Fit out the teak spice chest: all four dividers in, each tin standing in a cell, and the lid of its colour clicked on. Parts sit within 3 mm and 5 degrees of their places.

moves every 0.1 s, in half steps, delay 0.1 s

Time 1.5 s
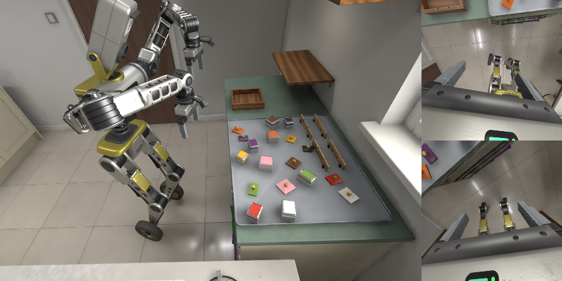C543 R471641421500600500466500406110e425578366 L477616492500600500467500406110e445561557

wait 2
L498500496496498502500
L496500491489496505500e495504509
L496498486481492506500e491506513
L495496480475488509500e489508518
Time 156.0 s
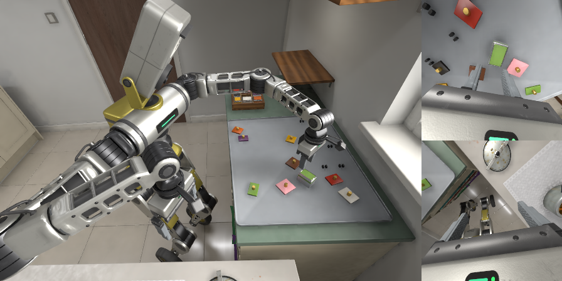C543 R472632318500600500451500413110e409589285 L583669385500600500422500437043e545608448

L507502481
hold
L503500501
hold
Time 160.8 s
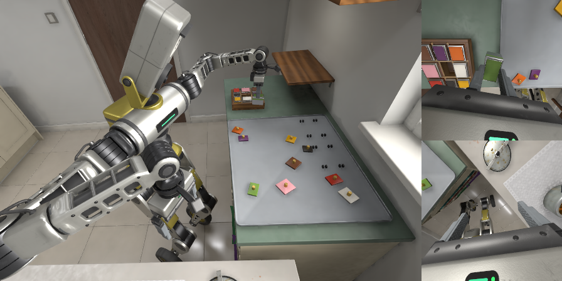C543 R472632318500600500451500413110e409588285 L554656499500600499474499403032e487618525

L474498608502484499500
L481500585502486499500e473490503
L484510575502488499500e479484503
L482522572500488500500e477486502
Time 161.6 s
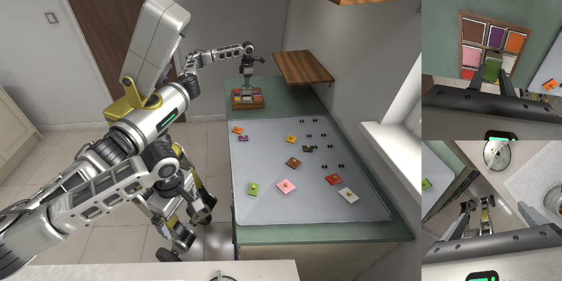C543 R472632318500600500451500413110e409588285 L544664538500600499495499400032e473614527

hold
hold
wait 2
L499506498500498500500
L499512498
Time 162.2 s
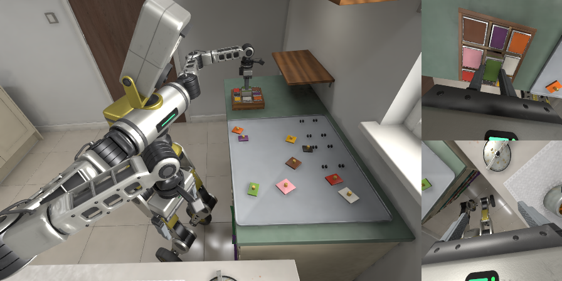C543 R472632318500600500451500413110e409588285 L544665538500600500495500400032e473614527

L499516498
L500518500
hold
L500504500
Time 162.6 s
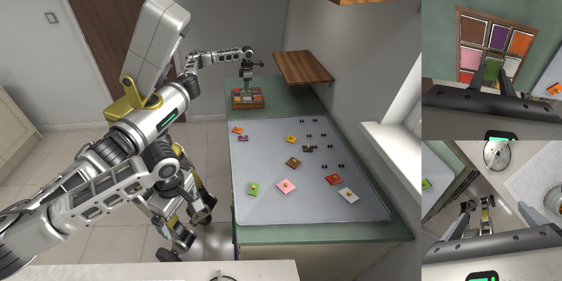C543 R472632318500600500451500413110e409588285 L544668538500600500496500400032e472614527

hold
hold
L500512500
L500524500
L500528500
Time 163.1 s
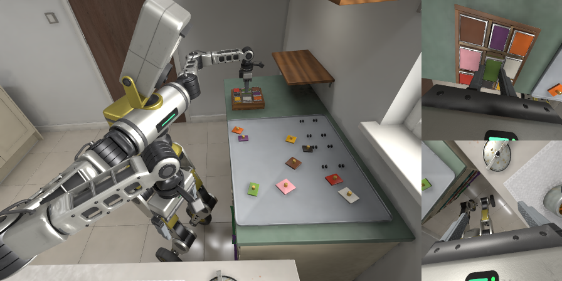C543 R472632318500600500451500413110e409588285 L544670538500600500496500400032e472615527

L500528500
L500522500
L500512500
L499504498
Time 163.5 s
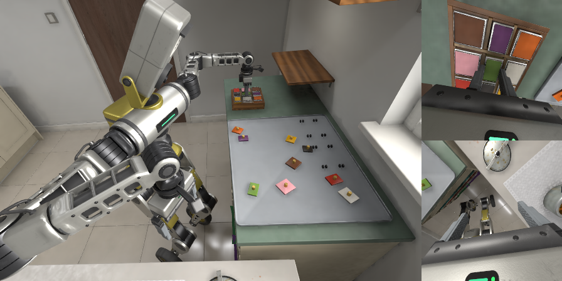C543 R472632318500600500451500413110e409588285 L544676538500600500496500400032e473615527

hold
hold
hold
L500502500501500502514
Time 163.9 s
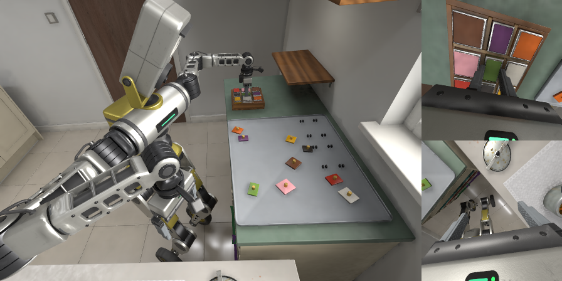C543 R472632318500600500451500413110e409588285 L544676538500600500496500400032e473615527

L500502500501500502504
L502486499
L501458497
L517450479
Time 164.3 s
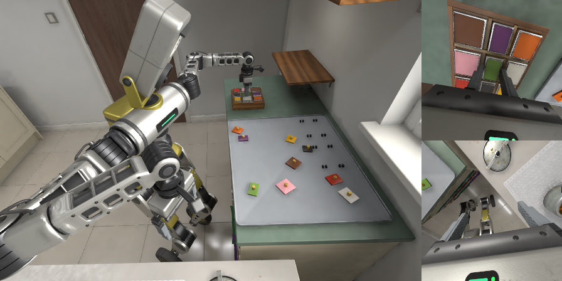C543 R472632318500600500451500413110e409588285 L544674538500600500496500400036e473615527

L542468448500498500500e539498498
L567490419500496500497e563502494
L581502402e580500488
L588506394500498500500
